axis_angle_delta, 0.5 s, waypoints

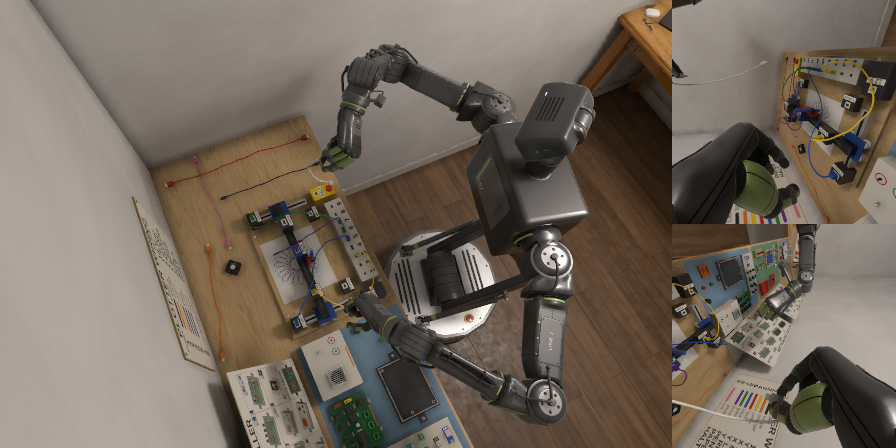R 531 -82 451, 75 20 -64, -25 97 0, 1, tips 17 36 125, 16 58 125, 7 45 65, -10 42 57, -22 41 52. L 519 250 243, 67 0 -75, 0 100 -1, 11, tips 15 -28 124, 15 -66 126, 6 -43 74, -10 -40 66, -21 -39 59. Base. Camera 628 468 1424, -9 -37 -92, -99 16 3

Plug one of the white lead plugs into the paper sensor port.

right position: -0.3 -0.2 0.1; rotation: -0.02 1.00 -0.06 0.2; gripper: 0.0; thumb: 0.0 0.7 -0.2; index: 0.1 -0.7 -0.2; middle: 0.0 0.0 0.0; ring: 0.0 0.1 -0.1; little: 0.0 0.0 0.0
left position: -0.2 -0.1 0.2; rotation: 0.77 -0.54 -0.33 0.1; gripper: 1.2; thumb: 0.0 0.0 0.0; index: 0.0 0.0 0.0; middle: 0.0 0.0 0.0; ring: 0.0 0.0 0.0; little: 0.1 -0.1 -0.1
base: 0.1 0.0 0.0
